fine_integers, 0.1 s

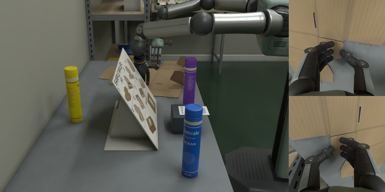R 695 -209 22, 0 33 -94, 2 94 33, 15, tips 0 -16 144, 23 16 147, 0 16 147, -23 16 147. L 701 196 23, -1 -34 -94, 2 94 -34, 15, tips 0 17 145, 23 -16 147, 0 -16 147, -23 -16 147. Base. Camera 378 1672 624, 19 -89 -40, -98 -20 -1
69525,-20899,2227,389,30950,5334,1455,0,-1628,14417,2303,1575,14670,0,1597,14656,-2303,1585,14664,70053,19576,2290,-339,-30896,5398,1522,0,1683,14453,2303,-1575,14707,0,-1609,14684,-2303,-1584,14687,0,0,0

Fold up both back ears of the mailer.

69521,-20004,2019,359,30978,5357,1634,0,-1769,14485,2303,1555,14706,0,1585,14661,-2303,1614,14698,70051,18795,2083,-356,-30868,5423,1643,0,1784,14543,2303,-1563,14712,0,-1643,14696,-2303,-1572,14691,-10,1,0
